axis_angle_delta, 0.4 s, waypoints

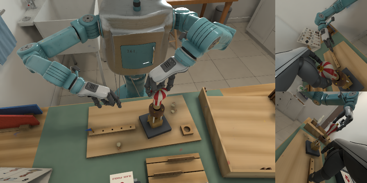R 543 -181 134, 9 25 -97, 33 91 26, 51, tips 15 2 124, 15 91 125, 7 44 74. L 593 2 245, 0 -1 -100, -21 98 -1, 36, tips 15 -11 125, 15 -79 125, 6 -44 63. Base. Camera 942 -124 668, -64 10 -76, 16 99 -1

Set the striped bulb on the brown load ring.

right position: 0.1 0.0 0.0; gripper: 5.1; thumb: 0.0 0.0 0.0; index: 0.0 0.1 0.0; middle: 0.0 0.0 0.0
left position: 0.1 0.1 -0.8; rotation: 0.43 -0.26 -0.87 0.7; gripper: 2.1; thumb: 0.1 -1.5 -0.1; index: 0.1 1.4 -0.2; middle: 0.0 0.0 0.0
base: 0.0 0.0 0.0
